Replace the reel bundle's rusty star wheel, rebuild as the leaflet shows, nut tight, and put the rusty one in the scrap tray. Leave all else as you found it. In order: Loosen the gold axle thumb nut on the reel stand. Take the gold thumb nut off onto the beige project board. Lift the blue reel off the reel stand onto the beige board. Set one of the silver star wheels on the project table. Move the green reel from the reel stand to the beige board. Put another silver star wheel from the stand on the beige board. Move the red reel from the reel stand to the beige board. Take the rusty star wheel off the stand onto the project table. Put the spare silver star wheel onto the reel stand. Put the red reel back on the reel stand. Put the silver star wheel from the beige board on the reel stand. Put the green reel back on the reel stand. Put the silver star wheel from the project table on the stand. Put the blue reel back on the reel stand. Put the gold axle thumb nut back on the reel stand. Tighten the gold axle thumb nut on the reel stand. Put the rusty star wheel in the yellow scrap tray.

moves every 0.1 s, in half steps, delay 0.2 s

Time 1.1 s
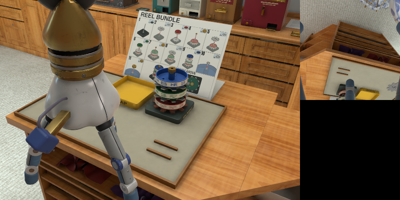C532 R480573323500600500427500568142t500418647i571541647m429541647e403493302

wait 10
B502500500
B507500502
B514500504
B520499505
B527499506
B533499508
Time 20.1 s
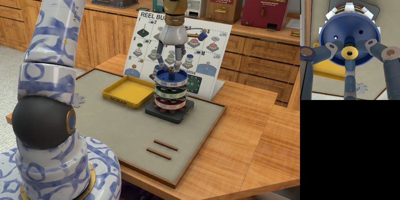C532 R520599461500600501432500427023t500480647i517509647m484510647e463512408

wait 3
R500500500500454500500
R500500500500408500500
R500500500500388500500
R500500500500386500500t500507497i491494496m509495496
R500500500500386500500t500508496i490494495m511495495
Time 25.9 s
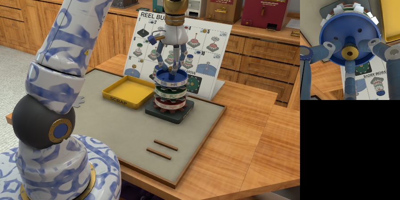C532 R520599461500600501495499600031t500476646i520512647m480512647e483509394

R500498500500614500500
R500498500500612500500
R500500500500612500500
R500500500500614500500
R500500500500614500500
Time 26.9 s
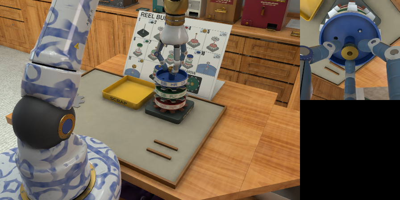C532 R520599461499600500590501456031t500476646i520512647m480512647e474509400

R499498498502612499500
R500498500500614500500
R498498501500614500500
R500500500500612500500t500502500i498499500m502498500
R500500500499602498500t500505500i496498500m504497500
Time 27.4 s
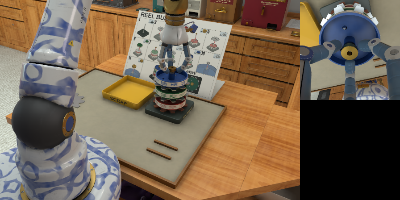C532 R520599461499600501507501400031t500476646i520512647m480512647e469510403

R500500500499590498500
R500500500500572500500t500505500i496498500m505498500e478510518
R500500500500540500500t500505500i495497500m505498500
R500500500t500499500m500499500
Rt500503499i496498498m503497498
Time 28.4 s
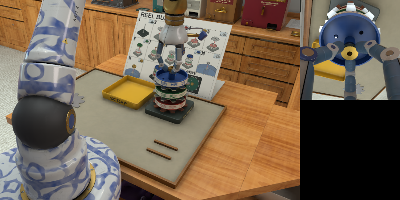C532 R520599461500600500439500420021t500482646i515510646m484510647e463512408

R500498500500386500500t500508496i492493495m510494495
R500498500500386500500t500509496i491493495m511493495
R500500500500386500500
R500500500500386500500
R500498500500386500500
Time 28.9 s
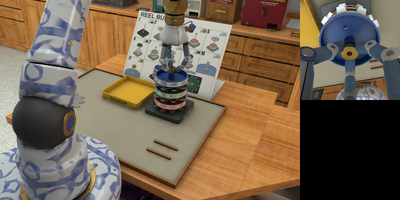C532 R520599461500600501536500407020t500482646i515509646m484509647e468510404

R500500500498388501500
R500500500498388501500
R500500500500386500500
R500500500501386502500
R500500500501386502500
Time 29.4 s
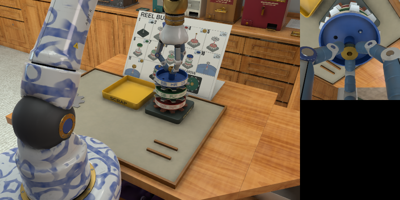C532 R520599461500600500599500483020t500482646i515509646m484509647e473509400

R500500500500386500500
R499500498500386500500i492492495
R499500498500386500500
R500500500500388500500
R500500500500388500500
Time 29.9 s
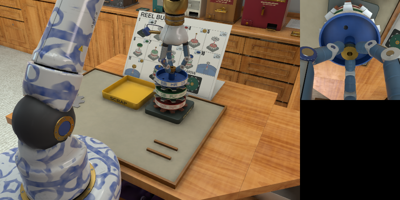C532 R520599461500600501564499577020t500482646i515509646m484510647e477509397

R502500499498386501500
R501500497498386501500
R501500497500386500500
R499500498500386500500
R502500499500386500500
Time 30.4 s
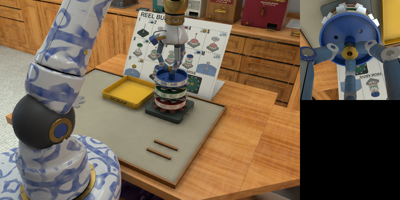C532 R520599461500600500467500594020t500482646i516509646m485510647e482509394

R502502499500388500500
R502502499500388500500
R502500499500386500500
R502500499500386500500
R502502499500386500500
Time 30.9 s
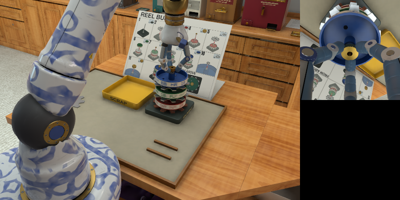C532 R520599461500600501402500519020t500482646i516509646m485510647e487510391

R502502499500388500500
R502502499500392500500
R502502499500404500500
R500502500500414500500
R501502502500436500500e526512489
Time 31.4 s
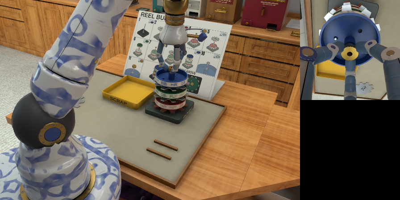C532 R520599461500600501432500427020t500482646i515509646m485510647e492511388

R503502501500468500500
hold
Ri492491496m511491494
hold
Rt500504498i496496498m505496497
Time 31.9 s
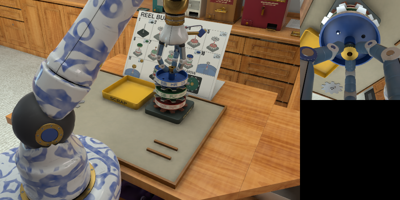C532 R520599461500600501463500407020t500482646i515509646m484510647e497513386

R501500502t500501500i500500499m501500500
R501500502500526500500t500499500i501501500m499501500
R500500500500570500500t500498500i502501500m499501500
R500500500500600500500t500497500i502501500m498500500
R500500500500612500500t500497500i502501500m498500500
R500498500500612500500i502501500m498501500
R500498500500612500500
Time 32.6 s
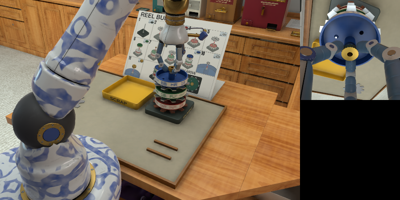C532 R520599461500600501428500431025t500479646i517510646m482511647e494512387

R500498500500612500500t500499500i501501500m498501500
R500500500500612500500i501501500
R500500500500612500500t500499500i502501500
R500500500500612500500m499500499
R500500500500612500500i501500500
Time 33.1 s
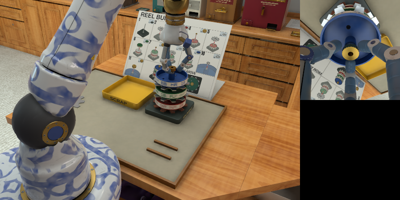C532 R520598461500600501403500526030t500477647i519512646m480512647e488510390

R500500500500612500500
R500498500500612500500
R500498500500612500500
R500500500500612500500
R500500500500612500500
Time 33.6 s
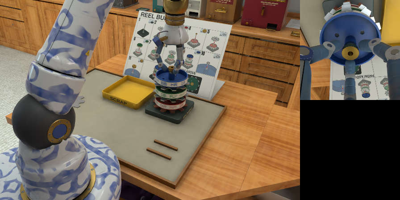C532 R520598461500600501472499596032t500476647i521512646m479512646e483509393

R499500498500612500500
R499498498500612500500
R500500500500612500500
R500500500500612500500
R500500500500612500500
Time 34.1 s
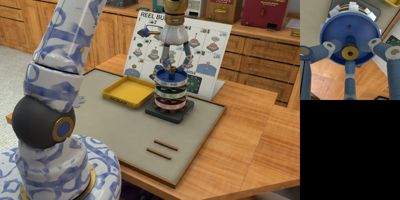C532 R520598461500600500568500573032t500476647i521512646m479512646e478508396

R500498500502612499500
R500500500502612499500
R499500498500612500500
R500500500500612500500
R500500500500612500500
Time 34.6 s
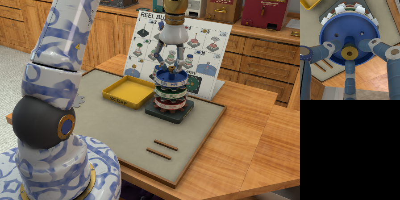C532 R520598461500600501598500480032t500476647i521512646m479512646e474509399

R500500500500612500500
R500498500500612500500
R500498500500612500500
R500500500500612500500
R500500500499612498500t500505500i496498500m503498500
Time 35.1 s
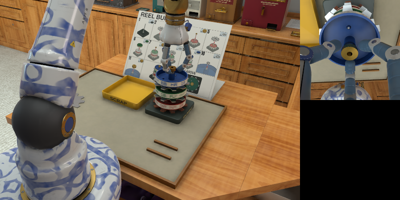C532 R520598461500600501533501406032t500476647i521512646m479512646e470510403

R500500500499612498500
R499500498500588500500t500505500i496498500m503498500
R500500500500544500500t500505500i496497500m504498500
R500500500500512500500t500501500i496497500m504498500
Rt500500499i501500500m504498500
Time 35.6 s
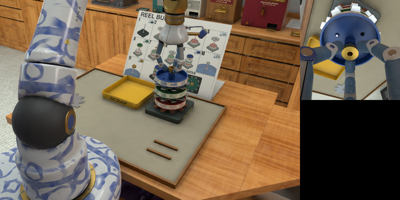C532 R520598461500600501441501419025t500480647i517510646m481511646e465511406

Rt500503498i497498498m502499499
R500500500500474500500t500508497i493496496m505497497
R500500500500432500500t500509497i491495496m506496496
R499500498500400500500m507496496
R499498498500388500500t500508497i491493496m509496496
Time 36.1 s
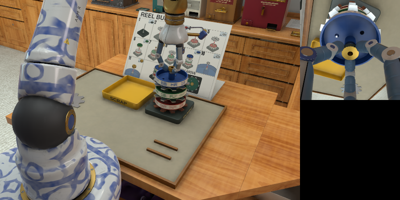C532 R520599461500600501442501418022t500481646i516510646m483509646e465511406

R499498498500388500500t500509496i491493495m510496495
R502500499500388500500t500510496i490492495m511497496
R502500499500388500500
R501498497500388500500
R501500497500388500500t500509496m511496495
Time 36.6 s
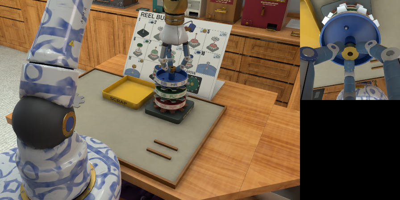C532 R520599461500600501535501406020t500482646i515510646m483508646e469510403

R502500499500388500500
R502500499500388500500
R502500499500388500500
R502500499500386500500
R502500499498386501500
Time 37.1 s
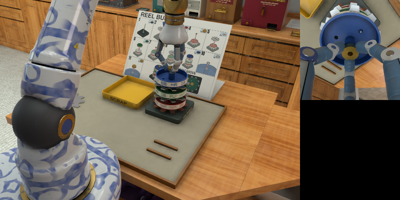C532 R520598461500600501598500481020t500482647i516509646m484508646e474509399

R502500499498388501500
R502500499500388500500m510497495
R502500499500388500500
R501500502500388500500
R501500502500388500500
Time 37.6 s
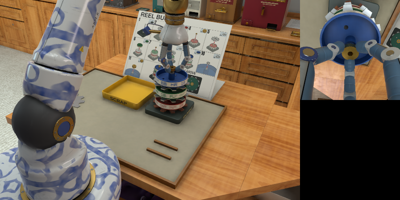C532 R520598461500600500566500575020t500482647i516509646m484509646e478508396

R500500500500388500500
R500500500500388500500
R500502500500388500500
R500502500500388500500
R500500500500388500500i490491494m510497496
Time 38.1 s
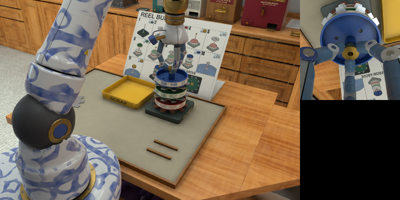C532 R520598461500600501470499596020t500482646i516509646m484509646e483509393

R500500500500388500500
R500502500500388500500
R500502500500386500500
R500502500500386500500
R500502500500388500500e527510485
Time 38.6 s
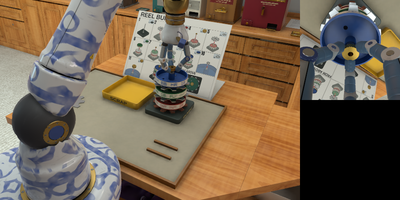C532 R520598461500600501403500524020t500483646i516509646m484509646e488510390

R500502500500388500500
R499502498500388500500
R499502498500388500500
R500502500500412500500e527512487
R502502499500456500500
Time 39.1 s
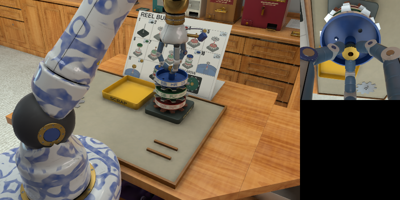C532 R520598461500600501430500429020t500483646i516509646m484510646e494512387

hold
hold
R499500498
R499498498
R499494498
R502492499t500507497i491494495m508497496
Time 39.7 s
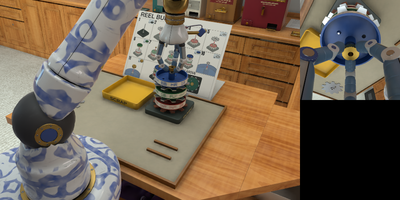C532 R520598461500600501463501407020t500482646i516509646m484510646e498514385

R502492499t500508497i489493495m509496496
Ri490494495m508496497
hold
Rt500506498i491494496m506497498
hold
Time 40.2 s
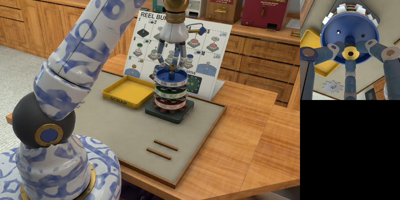C532 R520597461500600501462500407020t500482647i517509646m485510646e498513385

R500498500m506497497
R500494500
R500486500
R499478496500502500500
R495468485500516500500
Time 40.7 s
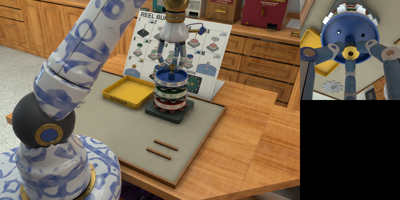C532 R520596461500600501462500407021t500482647i517509647m484510646e497513385

R492466469500536500500
R485482448500560500500
R480506433500578500500
R478526425500586500500t501508497i489493495m508496497
R478536425498586501500t501509496i488493494m509496496
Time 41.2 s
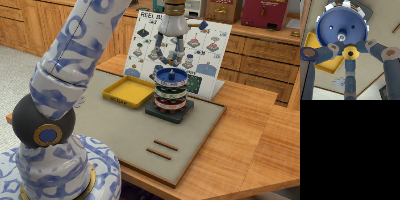C532 R518590455500600501441501420021t500482647i517509647m484510646e492507380

R480550425498586501500m509495496
R481566428498582501500i488492493
R484588444498566501500
R490606463498544501500t501508496
R496616482500522500500
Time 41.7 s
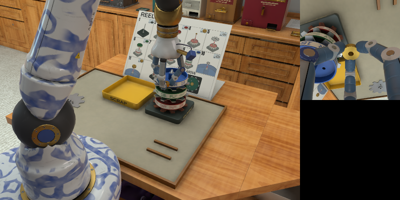C532 R513602435501600500401501485020t500483647i516510647m484510646e480500372

R498614494
R497594499
R498570501
R500544500
R500526500t500506498i492494496m507497497
